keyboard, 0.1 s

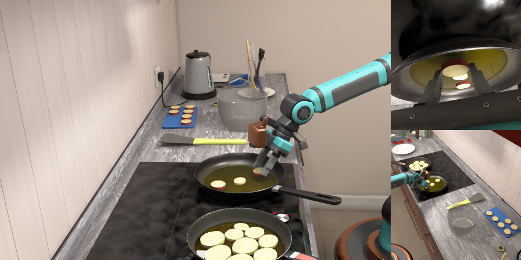R 176 677 1348, -53 83 -17, 31 0 -95, 46. Camera 717, -2 37 93, 100 5 0

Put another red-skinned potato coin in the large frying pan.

> f5 x1
